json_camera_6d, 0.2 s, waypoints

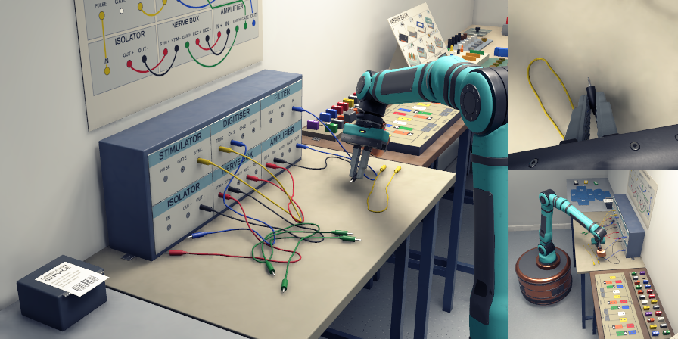R 263 10 1835, -23 97 -2, -85 -19 50, 10. Camera 760, -2 -92 -38
{"arm": {"position": [0.263, 0.010, 1.835], "rotation": [-0.480, -0.132, -0.867, -0.848, -0.186, 0.497], "gripper": 0.010}}

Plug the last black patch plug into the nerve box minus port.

{"arm": {"position": [0.208, -0.025, 1.810], "rotation": [-0.746, -0.241, -0.621, -0.547, -0.310, 0.778], "gripper": 0.000}}
